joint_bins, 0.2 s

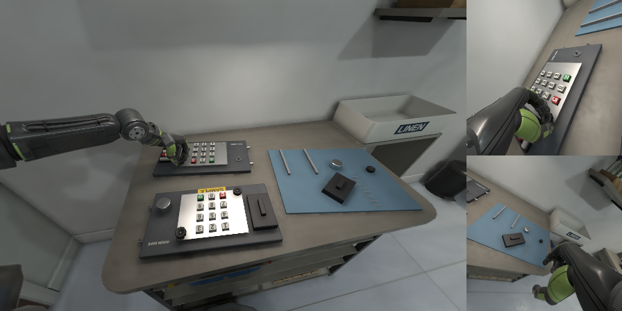R joints 133 90 -92 122 93 -94 32, 351 -383 235, -1 0 -100, 100 0 -1, 28, tips 15 17 124, 15 77 125, 6 43 74, -10 40 66, -21 39 60. L joints 113 63 -120 103 83 -44 25, 526 291 48, -1 0 -100, -95 33 1, 18, tips 16 -30 124, 24 -64 125, 6 -63 125, -10 -41 57, -22 -42 51. Torso joints 291. Base. Head 10 41. Camera 104 15 468, 75 14 -65, 18 -98 0

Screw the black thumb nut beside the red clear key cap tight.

128 128 128 128 128 128 128 76 128 128 128 128 128 128 128 128 128 128 128 128 128 128 128 115 129 143 109 185 127 28 10 126 135 131 129 124 129 128 124 130 128 126 127 128 128 128 128 128 128 128 128 128
